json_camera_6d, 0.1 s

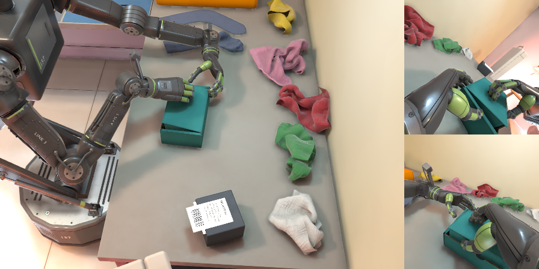R -82 -148 1365, 18 15 97, 98 -15 -15, 50, tips 15 12 125, 21 74 125, 4 80 125, -11 84 121, -28 74 109. L -4 -173 1409, -60 73 -33, -80 -48 36, 70, tips 15 -5 124, 21 -89 125, 4 -91 125, -13 -90 122, -27 -91 108. Base. Camera 1853, 0 -61 -79
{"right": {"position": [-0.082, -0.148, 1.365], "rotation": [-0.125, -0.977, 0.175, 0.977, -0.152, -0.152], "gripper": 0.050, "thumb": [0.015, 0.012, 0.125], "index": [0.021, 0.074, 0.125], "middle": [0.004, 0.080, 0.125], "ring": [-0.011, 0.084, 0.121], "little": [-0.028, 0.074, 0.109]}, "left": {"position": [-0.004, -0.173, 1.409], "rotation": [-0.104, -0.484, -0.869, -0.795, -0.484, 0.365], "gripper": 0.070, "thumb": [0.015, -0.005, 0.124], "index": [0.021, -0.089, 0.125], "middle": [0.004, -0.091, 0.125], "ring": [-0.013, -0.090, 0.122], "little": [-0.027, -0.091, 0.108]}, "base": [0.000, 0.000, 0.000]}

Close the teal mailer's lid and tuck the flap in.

{"right": {"position": [-0.082, -0.145, 1.369], "rotation": [-0.113, -0.979, 0.172, 0.982, -0.136, -0.132], "gripper": 0.060, "thumb": [0.015, 0.007, 0.125], "index": [0.021, 0.087, 0.125], "middle": [0.004, 0.087, 0.125], "ring": [-0.012, 0.089, 0.122], "little": [-0.027, 0.087, 0.109]}, "left": {"position": [-0.004, -0.173, 1.410], "rotation": [-0.102, -0.483, -0.869, -0.794, -0.486, 0.364], "gripper": 0.068, "thumb": [0.015, -0.005, 0.124], "index": [0.021, -0.090, 0.125], "middle": [0.004, -0.086, 0.125], "ring": [-0.013, -0.090, 0.122], "little": [-0.028, -0.092, 0.109]}, "base": [0.000, 0.000, 0.000]}
